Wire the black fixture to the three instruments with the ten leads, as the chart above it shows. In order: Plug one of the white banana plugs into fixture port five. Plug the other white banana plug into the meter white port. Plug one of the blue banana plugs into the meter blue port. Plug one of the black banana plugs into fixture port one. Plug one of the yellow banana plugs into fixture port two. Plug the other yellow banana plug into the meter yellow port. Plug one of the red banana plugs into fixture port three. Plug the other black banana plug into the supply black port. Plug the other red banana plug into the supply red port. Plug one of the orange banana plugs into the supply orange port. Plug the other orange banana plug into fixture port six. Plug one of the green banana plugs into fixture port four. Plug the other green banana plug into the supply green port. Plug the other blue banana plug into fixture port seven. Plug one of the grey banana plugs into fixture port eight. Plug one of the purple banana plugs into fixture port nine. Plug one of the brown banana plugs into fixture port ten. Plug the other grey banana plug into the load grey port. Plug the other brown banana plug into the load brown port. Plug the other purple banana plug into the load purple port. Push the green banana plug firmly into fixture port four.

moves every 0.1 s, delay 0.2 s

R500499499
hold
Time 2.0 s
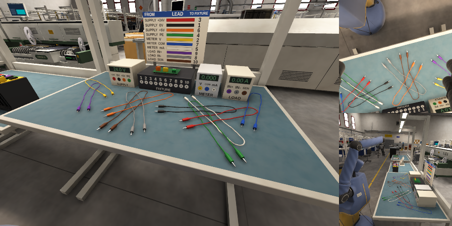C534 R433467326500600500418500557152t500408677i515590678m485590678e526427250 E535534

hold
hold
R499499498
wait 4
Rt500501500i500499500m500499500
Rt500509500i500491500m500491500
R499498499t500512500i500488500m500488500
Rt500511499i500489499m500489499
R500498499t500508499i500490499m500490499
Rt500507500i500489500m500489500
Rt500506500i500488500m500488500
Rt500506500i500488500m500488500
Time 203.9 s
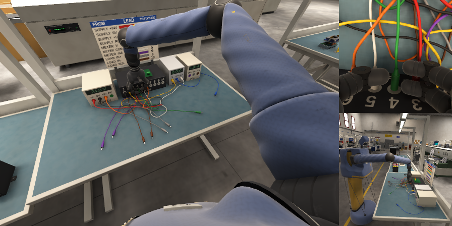C548 R444646436496600508410500457021t500477659i515521660m485521660e545530390 E485548

R500497498
R503490495500499500500e502493499
R509483490500501499500e506478496
R520476484500507499500t500501500e517473495
R531474480500513500500e532480496
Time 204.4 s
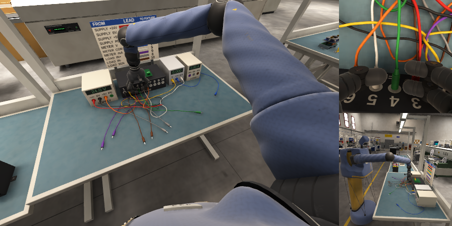C548 R446642434496600508409500458023t500476659i515522660m485522660e547525389 E485548

R542481478499518500500e538480495
R548491478499523500500e540483494
R551496478499527500500e543494495
R551498479499529500500e543497494
R551499479498531500500e539490491
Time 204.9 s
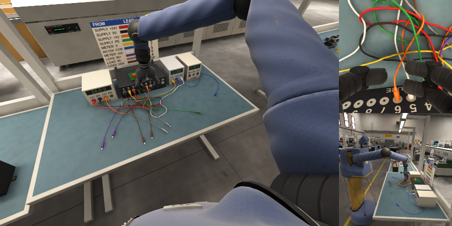C548 R471635423499600509400499497022t500477659i515522660m485522660e568515386 E485548

R552499479498533499500e539494491
R551498479499534499500e544502491
R551499480499535500500e543501489
R552499480499535500500e540491485
R552499479499535500500e540495484
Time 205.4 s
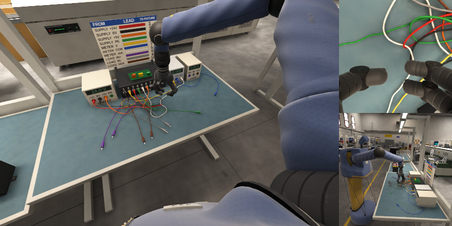C548 R496635414503600507414499551022t500477659i515522660m485522660e591512381 E485548

R551498479499534500500e545503483
R552499479498533500500
R552500480499531500500
R550505480499529499500
R545515481499526499500e540517482
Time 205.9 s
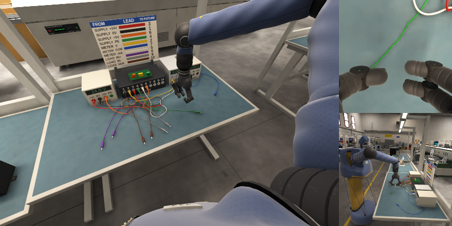C548 R527635402505600503464499593022t500477659i515522660m485522660e616513370 E485548

R536526484499522500500e531520486
R523533490500517500500
R512532495500512499500
R504524498500507499500
R500514498500503500500
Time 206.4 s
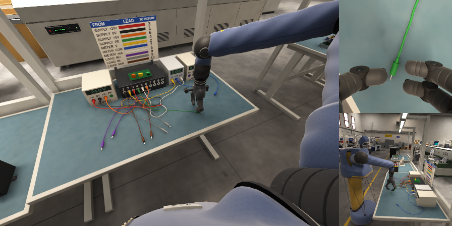C548 R541650397506600500497501600022t500477659i515522660m485522660e630523365 E485548

hold
hold
hold
R499499499
hold
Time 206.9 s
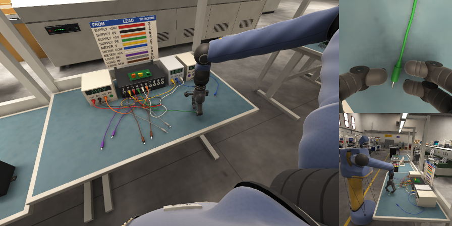C548 R541653397506600500498500600022t500477659i515522660m485522660e630525365 E485548

hold
R498499499
hold
hold
R499498499
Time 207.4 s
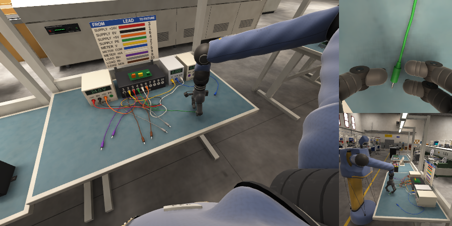C548 R540653397506600500498501600022t500477659i515522660m485522660e630525366 E485548

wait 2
R500502500
R500507501501501500500
R500510501e498504502
R499509500e496505503
R499505500e500504501
hold
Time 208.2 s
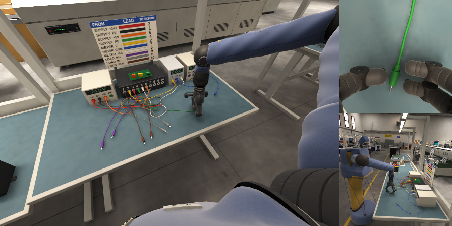C548 R541657398506600500499500600022t500477659i515522660m485522660e628527367 E485548

hold
hold
hold
hold
Rt500505500i500495500m500495500
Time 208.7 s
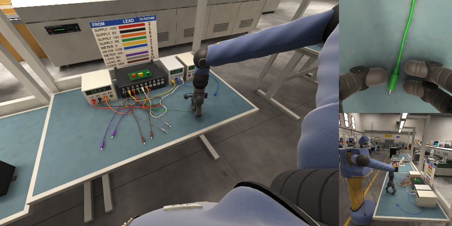C548 R541658398506600500499500600022t500477659i515522660m485522660e629527367 E485548

hold
Ri500495500m500495500
Rt500503500i500495500m500495500
Rt500503500i500495500m500495500
Rt500503500i500495500m500495500
Rt500504500i500495500m500495500
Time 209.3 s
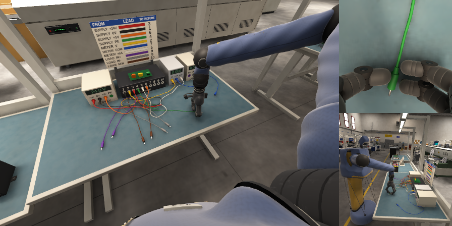C548 R541658398506600500499500600009t500483659i515514660m485515660e629527367 E485548

Rt500504500i500495500m500495500
Rt500499500i500495500m500500499
Rt500506496i500495497m500494497
Rt500513492i500490494m500489494
Rt500520487i500486490m500484491
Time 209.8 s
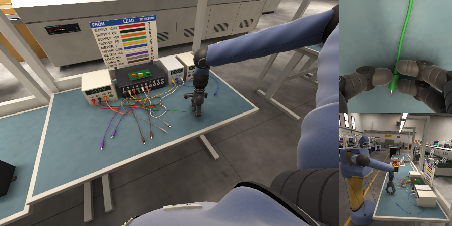C548 R541658398506600500499500600004t500484659i515509661m485512660e629527367 E485548

hold
Ri500485490m500482490
hold
Rt500519487
hold
hold
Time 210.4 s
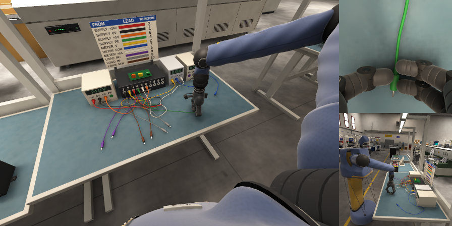C548 R541658398506600500499500600003t500486659i515509661m485513661e629527367 E485548

hold
R500498498
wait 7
R499490499
R499480499500499499500
R499466499500491499500
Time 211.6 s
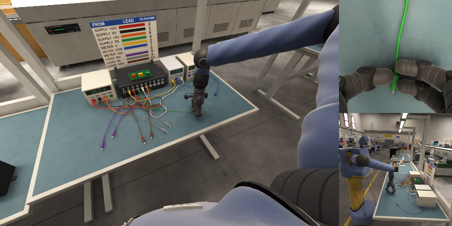C548 R541655397506600500499500600003t500486659i515509661m485513661e629527366 E485548

R497455498500482500500e506478490
R490450498500474500500e498474493
R480453498500469499500e490473499
R467465498499466499500e477478508
R458479497499464499500e468482514
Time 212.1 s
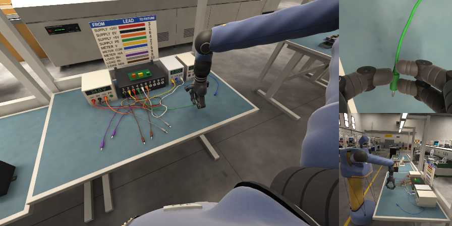C548 R536635397505600503464499593003t500486659i515509661m485513661e628514363 E485548

R454491497500462499500e465488517
R454498496500462500500e464493517
R455501496500461500500e466496516
R455501496500460501500e467496514
R455501495500459501500e466497513
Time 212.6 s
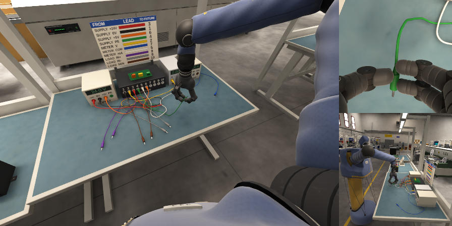C548 R514630396504600506412501548003t500486659i515509661m485513661e609507372 E485548

R455501495500459501500e466498512
R455501496500459501500e467499511
R455501497500459501500e467498510
R455502496500460501500e466498509
R455501496501460501500e465499508
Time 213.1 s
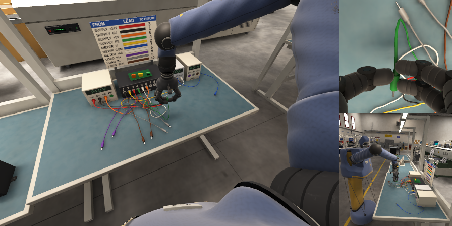C548 R487632394498600506406500467002t500486659i515509660m485513661e590504378 E485548

R455501496501460501500e464499507
R454501496500461501500e462500507
R452502497500462500500e460501507
R451502497500464501500e457500505
R449502496500466501500e455499503
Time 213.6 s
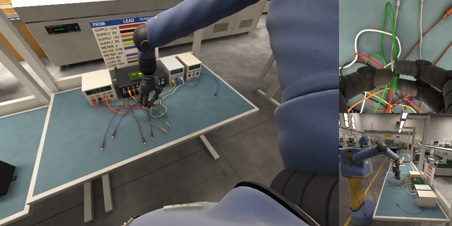C548 R465633393494600504446500416002t500486659i515509660m485513661e568502382 E485548

R447501496501468501500e451499501
R445501496501474501500e449502500
R444501496500481501500e450504499
R444502496500490501500
R444503495
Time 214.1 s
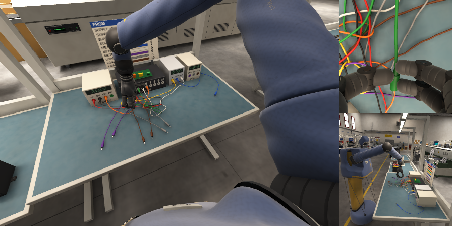C548 R434635391493600500497499400002t500486659i515509660m485513661e541501382 E485548

R444503495
R443502496e448510492
R443502496
R448502498500505500500
R468504505497519501500
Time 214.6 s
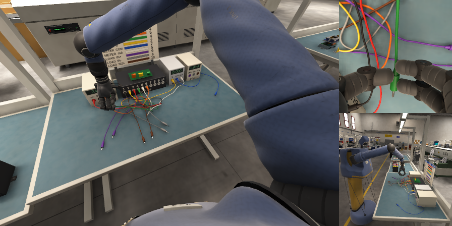C548 R407636390493600499497499400002t500486659i515509660m485513661e513506378 E485548

R492505514494533503500
R511506518492541504500
R519506519491542505500e541532521
R519506518492542507500e547532520
R516507518494540507500e548534518
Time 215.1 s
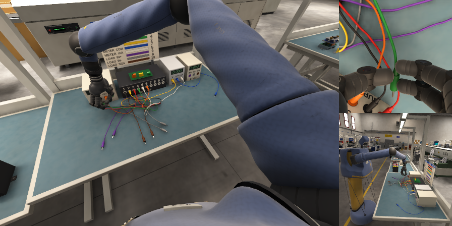C548 R402640396486599493444487418002t500486659i515509660m485513661e517520384 E485548

R511510518495533506500e536533513
R505511517497524505500e522527508
R500511514499513503500e509518504
R497508510
R497504504
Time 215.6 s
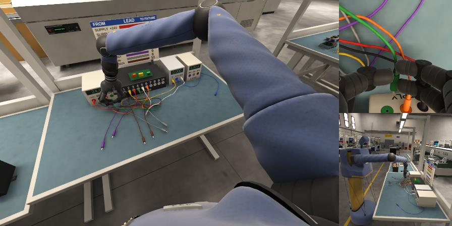C548 R407646407474596496413474459002t500486659i515509660m485513661e533533389 E485548

hold
R500498499
hold
hold
R499499499
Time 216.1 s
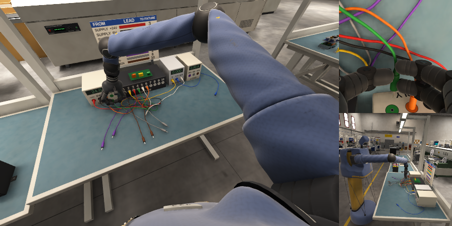C548 R407646408473596496413474458002t500486659i515509660m485513661e533534390 E485548

hold
R497499504501500500500
R494500509502499501500
R492500512
R493500512t500518488i500486491m500482490
R494499511t500515490i500489493m500485492
R495499509t500514491m500486492
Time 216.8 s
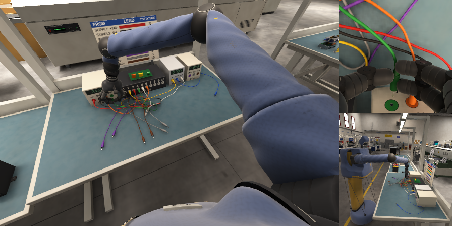C548 R404647413473596497413474457002t500486659i515509660m485513661e530535389 E485548

R495498507i500490493
R496498507
R495499508t500515490i500489493m500485492
R495499510t500517489i500487492m500484491
R495499510t500518488i500486491m500482490
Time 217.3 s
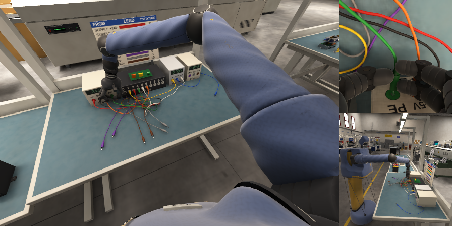C548 R402647417473596497413474457002t500486659i515509661m485513661e527536389 E485548

R494498511t500519487i500485490
R495499508
hold
R497499505e496498499
R499499501
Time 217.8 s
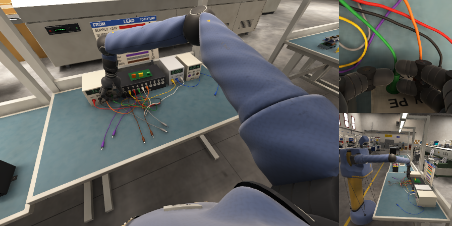C548 R401647420473596497413474457002t500486659i515509661m485513661e525537390 E485548

hold
hold
hold
R500498498
hold
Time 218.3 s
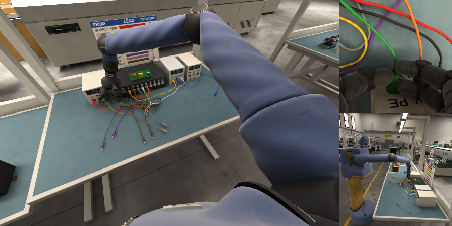C548 R401647419473596497413474457002t500486659i515509661m485513661e526535389 E485548

hold
hold
Ri500486491
Rt500511492i500494494m500490493
Rt500498498i500506498m500502497
Rt500491501i500512500m500508499
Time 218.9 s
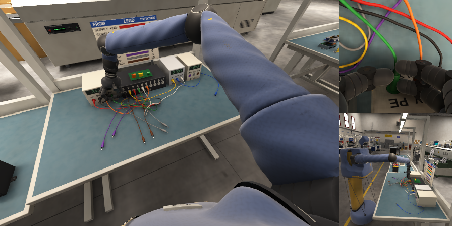C548 R402647419473596497413474457002t500486659i515509661m485513661e527535389 E485548

Rt500489501i500513500m500509499
Rt500492501i500509501
R499499499t500497499m500503500
Rt500500499i500501500
R500497498
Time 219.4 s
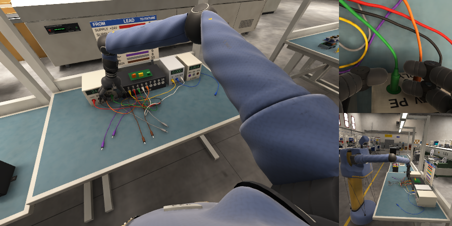C548 R402646418473596497413474457023t500476659i515522660m485521660e526535389 E485548

R504490496
R511482495500499500500
R523476495500496499500
R534475497500493499500
R544479501500490499500e535482501
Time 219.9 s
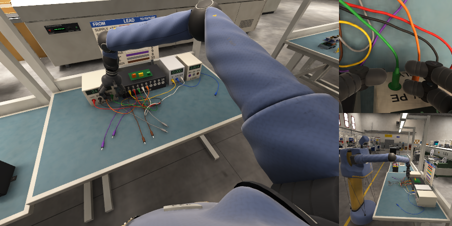C548 R407640417473596497414475455023t500477659i515522660m485522660e533531389 E485548

R551488504500488498500e537483500
R553494507500486498500
R553498508500485498500
R554499508501484497500
R553499508501483497500e530488496
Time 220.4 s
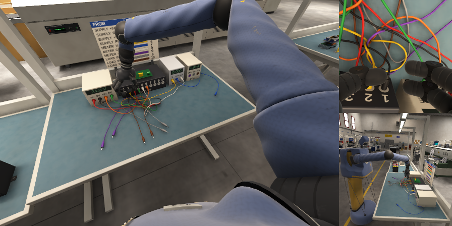C548 R433635420476597492426477437023t500477659i515522660m485522660e554522389 E485548

R553499507501482498500e528486495
R553498509501481498500
R553498508501480497500
R553499508502480497500
R553499508502479498500e523488493
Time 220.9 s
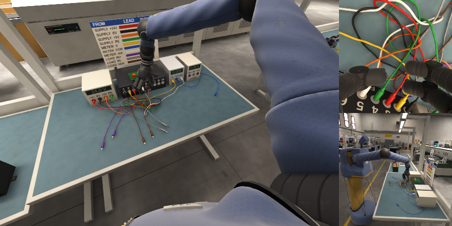C548 R462635424482598488451481415023t500477659i515522660m485522660e570515386 E485548

R553498508502479498500e521486492
R553498507502479498500e520487492
R553498508502478498500e525499494
R553499508502478499500e528504494
R553499508503478499500e532510494
